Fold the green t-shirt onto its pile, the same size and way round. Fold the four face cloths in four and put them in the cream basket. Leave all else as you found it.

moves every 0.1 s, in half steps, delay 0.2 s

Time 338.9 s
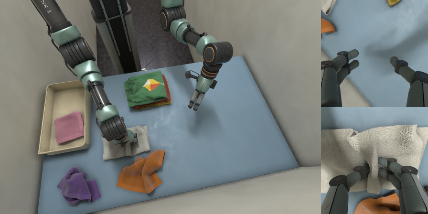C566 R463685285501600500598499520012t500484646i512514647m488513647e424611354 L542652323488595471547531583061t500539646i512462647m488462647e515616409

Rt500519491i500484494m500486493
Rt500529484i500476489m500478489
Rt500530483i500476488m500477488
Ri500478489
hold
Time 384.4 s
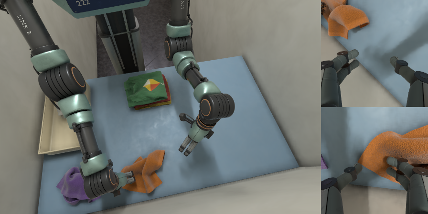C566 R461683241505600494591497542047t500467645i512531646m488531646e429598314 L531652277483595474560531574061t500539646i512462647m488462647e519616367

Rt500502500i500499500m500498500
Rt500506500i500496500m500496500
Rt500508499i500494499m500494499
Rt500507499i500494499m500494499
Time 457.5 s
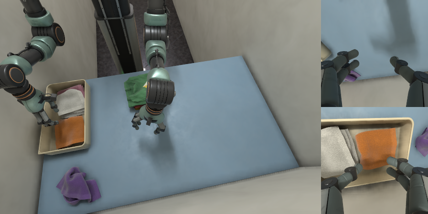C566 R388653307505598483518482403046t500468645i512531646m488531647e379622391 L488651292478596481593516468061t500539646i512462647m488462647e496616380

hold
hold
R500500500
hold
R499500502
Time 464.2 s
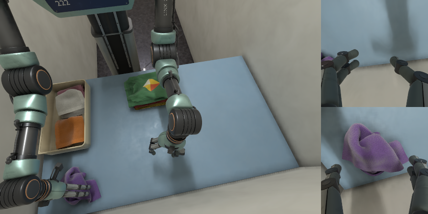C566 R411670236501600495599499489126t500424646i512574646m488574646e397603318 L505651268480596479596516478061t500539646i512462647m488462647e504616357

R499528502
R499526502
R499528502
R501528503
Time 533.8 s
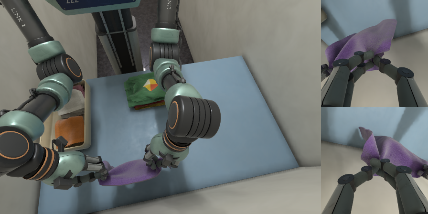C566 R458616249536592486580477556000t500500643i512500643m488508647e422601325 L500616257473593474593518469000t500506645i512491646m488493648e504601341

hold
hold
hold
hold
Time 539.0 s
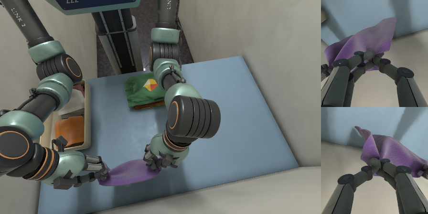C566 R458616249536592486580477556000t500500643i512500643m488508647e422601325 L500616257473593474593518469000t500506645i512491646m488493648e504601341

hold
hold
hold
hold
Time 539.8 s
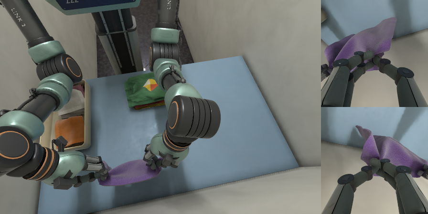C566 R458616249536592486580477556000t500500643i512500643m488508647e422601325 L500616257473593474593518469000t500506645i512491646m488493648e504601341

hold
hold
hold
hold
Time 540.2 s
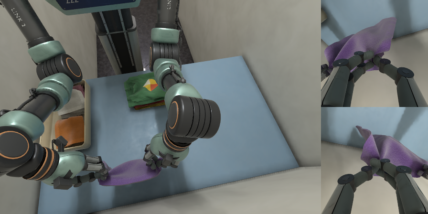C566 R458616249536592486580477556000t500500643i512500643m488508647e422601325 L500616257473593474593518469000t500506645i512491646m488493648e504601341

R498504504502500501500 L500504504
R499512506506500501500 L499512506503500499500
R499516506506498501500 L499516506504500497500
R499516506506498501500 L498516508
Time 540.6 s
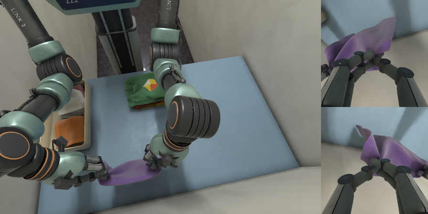C566 R458617249536592487580477556000t500500643i512500643m488508647e422601325 L500617257473593474593518469000t500506645i512491646m488493648e504602341

R498516508506500501500 L498514508503502499500
R498514508506500501500 L499514511504502497500
R498512508506498501500 L499514511
R497514510506498501500 L499514511
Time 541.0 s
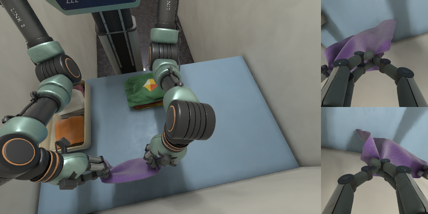C566 R458621250535593492580474555000t500500643i512500643m488508647e421601325 L500621258474594477593518469000t500506645i512491646m488493648e503603342

R496514511504498500500 L499514511502500501500
R498514512504500497500 L498514512504502502500
R498514512504500497500 L498514512503502504500
R495514513504500497500 L500514513
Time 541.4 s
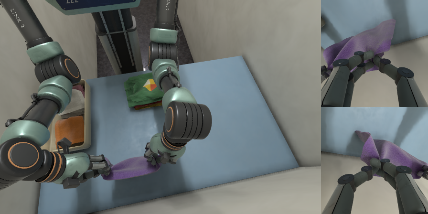C566 R458624252535594497579472555000t500500643i512500643m488508647e420601325 L499624260475594478593518469000t500506645i512491646m488493648e503604344

R497514514 L499514515500500504500
R497512514502498496500 L498512517500500504500
R496514516502498496500 L498514517502500505500
R494514515504500497500 L499514515
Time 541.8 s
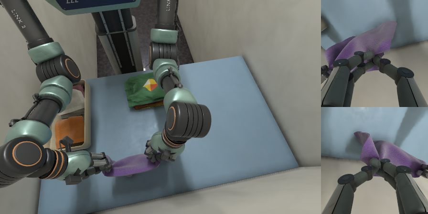C566 R457628254537593499578470554000t500500643i512500643m488508647e419603327 L499628263472594479592521468000t500506645i512491646m488493648e503606346

R498508512 L499506511
R499500506
hold
hold
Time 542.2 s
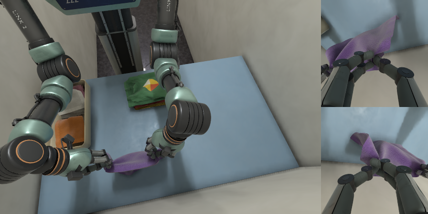C566 R456630257538592501578467554000t500500643i512500643m488508647e417605329 L499630265470593480592523468000t500506645i512491646m488493648e504608349

hold
L499498502
hold
hold
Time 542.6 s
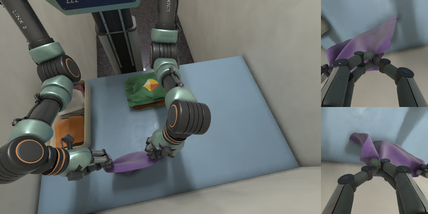C566 R457630257538592501578467554000t500500643i512500643m488508647e417605329 L499630265470593480592523468000t500506645i512491646m488493648e504608349

hold
hold
hold
B493500500
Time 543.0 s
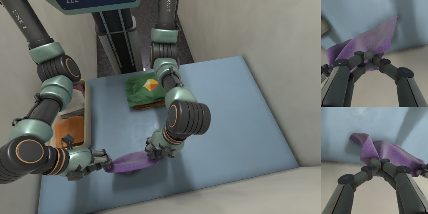C566 R456630257538592501578467554000t500500643i512500643m488508647e417605329 L499630265470593480592523468000t500506645i512491646m488493648e504608349

B479500500
B463500500
B454500500
B455500500
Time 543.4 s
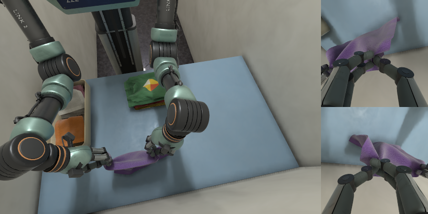C566 R456631260538592502578467554000t500500643i512500643m488508647e417605332 L498631268470593481592523469000t500506645i512491646m488493648e503608352

B465500500
B483500500
hold
hold
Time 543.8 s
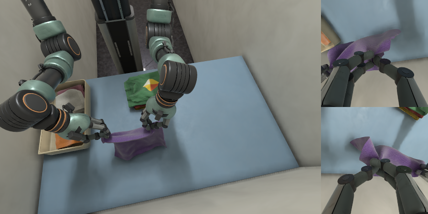C566 R452629281539592500578468554000t500500643i512500643m488508647e414606350 L494629290470593479592522468000t500506645i512491646m488493648e500608370

L502504492502502501500
hold
hold
hold
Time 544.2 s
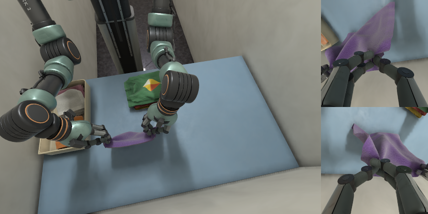C566 R453631276538592501578467554000t500500643i512500643m488508647e413605350 L495631285470593481592523468000t500506645i512491646m488493648e500608370

hold
hold
hold
hold
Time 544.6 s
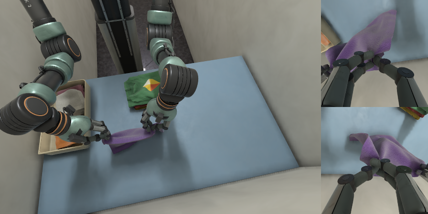C566 R452630279538592501578467554000t500500643i512500643m488508647e413605351 L494630287470593480592523468000t500506645i512491646m488493648e500608370

hold
hold
hold
hold
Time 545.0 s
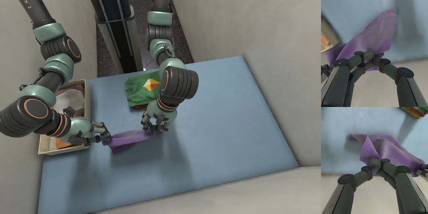C566 R452630278538592501578467554000t500500643i512500643m488508647e413605350 L495630287470593480592523468000t500506645i512491646m488493648e500608370

hold
hold
hold
hold
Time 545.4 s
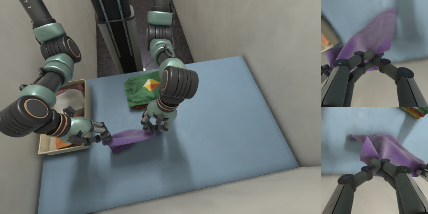C566 R452630278538592501578467554000t500500643i512500643m488508647e413605350 L495630287470593481592523468000t500506645i512491646m488493648e500608370

hold
hold
hold
hold
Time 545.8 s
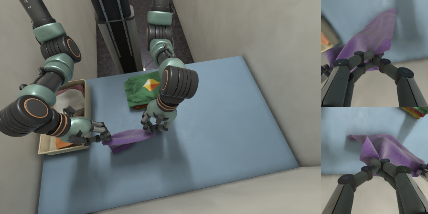C566 R452630278538592501578467554000t500500643i512500643m488508647e413605350 L495630287470593480592523468000t500506645i512491646m488493648e500608370

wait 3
R500506504500498500500 L499506506502500501500
R501514507 L499514511504498502500
R500518509502496501500 L500518513504496502500
R500516509 L499516515503496504500
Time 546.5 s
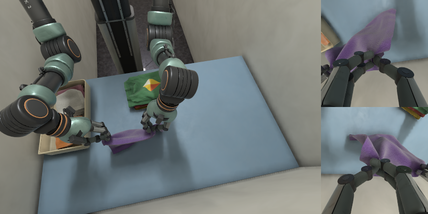C566 R452631279538592501577467554000t500500643i512500643m488508647e413606351 L495631287470593481592523468000t500506645i512491646m488493648e500608370

R498514508500496500500 L498514512
R500516509500496500500 L498516512504498502500
R500516509502496501500 L498516512504498502500
R500516509502496501500 L500516513503498504500
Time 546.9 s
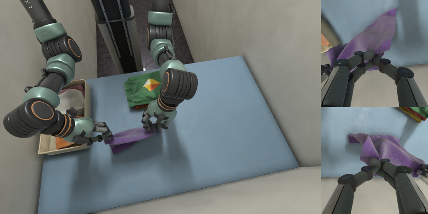C566 R452635280538593503576467556000t500500643i512500643m488508647e413607352 L494635289468593482592526471000t500506645i512491646m488493648e500610373

R498516508500496500500 L500516513503498504500
R500516509500496500500 L499516515504496502500
R500514509502496501500 L497514514504496502500
R499514511502496501500 L497514514
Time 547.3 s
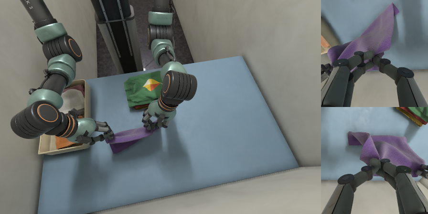C566 R452639281537593505575467558000t500500643i512500643m488508647e413608353 L494639292466593484592529473000t500506645i512491646m488493648e501611375

R497516510500496500500 L497516514504498502500
R498516508500496500500 L497516514503498504500
R498514508 L498514512503498504500
R499514511503498499500 L498514512504498502500
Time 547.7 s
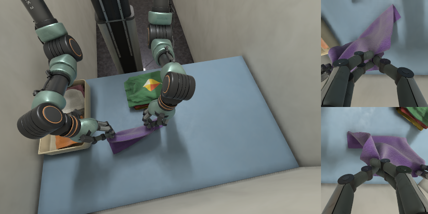C566 R452642283537593506573467560000t500500643i512500643m488508647e413608354 L493642294466593485592530476000t500506645i512491646m488493648e500613378

R499514511503498499500 L497514514504498502500
R497514510503496499500 L496516516504498502500
R496514511 L497514514504498502500
R498514512503498499500 L497514514504500502500
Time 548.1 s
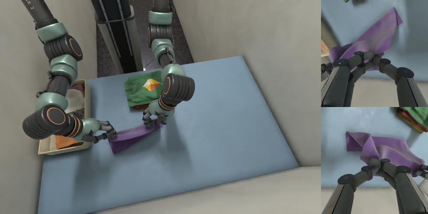C566 R452646285537592509572466561000t500500643i512500643m488508647e412609355 L493646297464592487592533478000t500506645i512491646m488493648e501614380

R499514511503498499500 L497514514504500502500
R497514510501496498500 L497514514504498502500
R497514510501496498500 L497512514504498502500
R498514512 L497514514
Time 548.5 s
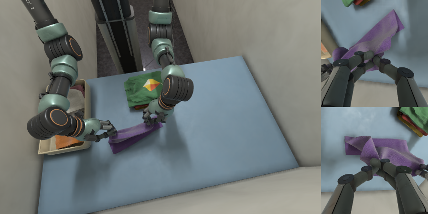C566 R452649287537592511570464561000t500500643i512500643m488508647e411610356 L492649300463592489592535480000t500506645i512491646m488493648e501615382

R498512512502498501500 L496514516503498504500
R498512512503496499500 L498514517
R498514512 L499512515504498502500
R495516513503498499500 L497514514504498502500
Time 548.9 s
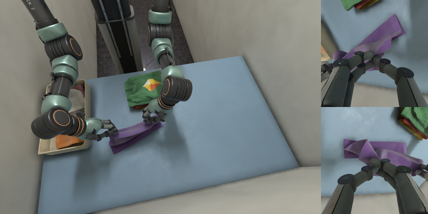C566 R451653289538592513569463562000t500500643i512500643m488508647e411611358 L492653302461592491591537482000t500506645i512491646m488493648e501616385

R495514513503498499500 L496514516504498502500
R496510511 L496512516504500502500
R498506508500498500500 L497506510
hold
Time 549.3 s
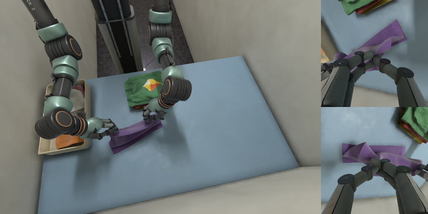C566 R450656291538591516567461563000t500500643i512500643m488508647e410612359 L491656305460591493591538484000t500506645i512491646m488493648e501617387

hold
hold
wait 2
R501484503498500499500 L501484503497500501500
R501470503496502498500 L501470503495500502500
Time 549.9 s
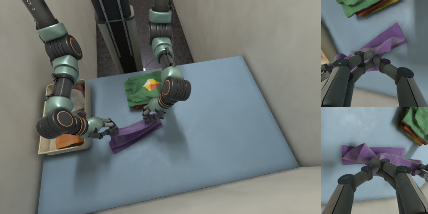C566 R450657292538591516567461563000t500500643i512500643m488508647e409612360 L491657306460591494591539484000t500506645i512491646m488493648e500618388

R499464502496502495500 L500466500495500502500
R499466502496502495500 L500466500495500502500
R498468499495502497500 L499466497493500501500
R499468497495502497500 L499468497493500501500
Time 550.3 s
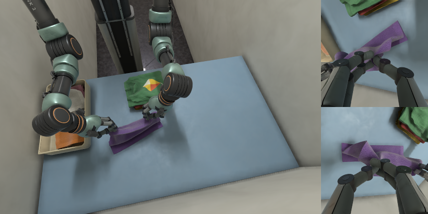C566 R450652292539591514567461564000t500500643i512500643m488508647e410613360 L491653306459591491590539483000t500506645i512491646m488493648e501618388

R499468497496502495500 L499470497495500502500
R499468497494502494500 L502468496495500502500
R501470498493502496500 L502470496495500502500
R501470498495504497500 L502470496493500501500
